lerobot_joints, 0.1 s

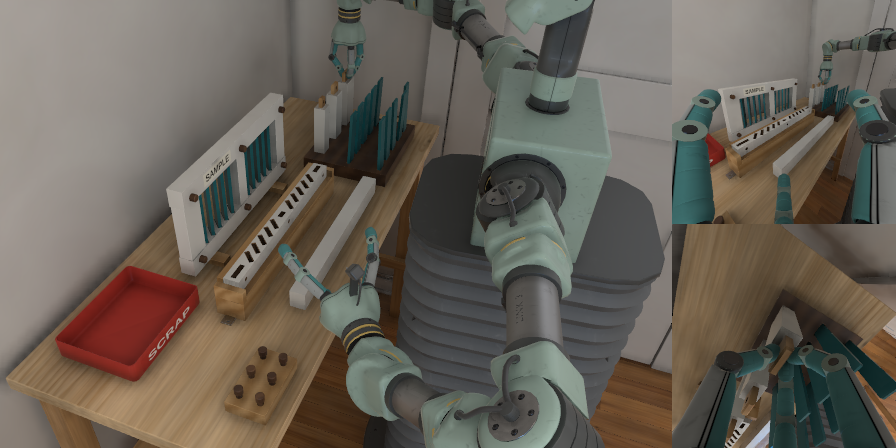R joints 110 62 -116 55 -112 108 -38, 503 -597 150, 0 0 -100, -100 10 0, 5, tips 0 -13 146, 7 7 144, -7 7 144. L joints 57 99 -101 138 -126 -41 -36, 321 234 197, 56 -83 6, -74 -46 50, 142, tips 0 82 147, 71 -41 147, -71 -41 147. Torso joints 342. Base. Camera 124 945 847, 20 -76 -61, -96 -27 2
{"right_j1.pos": 110.4, "right_j2.pos": 61.6, "right_j3.pos": -116.2, "right_j4.pos": 55.1, "right_j5.pos": -112.0, "right_j6.pos": 107.9, "right_j7.pos": -37.6, "right_grip.pos": 4, "right_thumb_x.pos": 0.0, "right_thumb_y.pos": -13.1, "right_thumb_z.pos": 146.3, "right_index_x.pos": 6.7, "right_index_y.pos": 6.8, "right_index_z.pos": 144.3, "right_middle_x.pos": -6.8, "right_middle_y.pos": 6.7, "right_middle_z.pos": 144.3, "left_j1.pos": 57.5, "left_j2.pos": 99.2, "left_j3.pos": -100.7, "left_j4.pos": 138.1, "left_j5.pos": -126.1, "left_j6.pos": -41.4, "left_j7.pos": -36.3, "left_grip.pos": 100, "left_thumb_x.pos": 0.0, "left_thumb_y.pos": 82.0, "left_thumb_z.pos": 146.6, "left_index_x.pos": 71.1, "left_index_y.pos": -41.0, "left_index_z.pos": 146.5, "left_middle_x.pos": -71.1, "left_middle_y.pos": -41.0, "left_middle_z.pos": 146.5, "t1.pos": 341.9, "forward.pos": 0.0, "left.pos": 0.0, "turn_left.pos": 0.0}

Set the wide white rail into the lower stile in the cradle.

{"right_j1.pos": 110.6, "right_j2.pos": 61.6, "right_j3.pos": -116.3, "right_j4.pos": 55.1, "right_j5.pos": -112.1, "right_j6.pos": 108.1, "right_j7.pos": -37.7, "right_grip.pos": 5, "right_thumb_x.pos": 0.0, "right_thumb_y.pos": 9.2, "right_thumb_z.pos": 133.2, "right_index_x.pos": -10.3, "right_index_y.pos": -8.2, "right_index_z.pos": 130.3, "right_middle_x.pos": 10.2, "right_middle_y.pos": -8.3, "right_middle_z.pos": 130.3, "left_j1.pos": 57.5, "left_j2.pos": 99.2, "left_j3.pos": -100.8, "left_j4.pos": 138.1, "left_j5.pos": -126.2, "left_j6.pos": -41.4, "left_j7.pos": -36.3, "left_grip.pos": 100, "left_thumb_x.pos": 0.0, "left_thumb_y.pos": 82.0, "left_thumb_z.pos": 146.6, "left_index_x.pos": 71.1, "left_index_y.pos": -41.0, "left_index_z.pos": 146.5, "left_middle_x.pos": -71.1, "left_middle_y.pos": -41.0, "left_middle_z.pos": 146.5, "t1.pos": 341.9, "forward.pos": 0.0, "left.pos": 0.1, "turn_left.pos": 0.0}
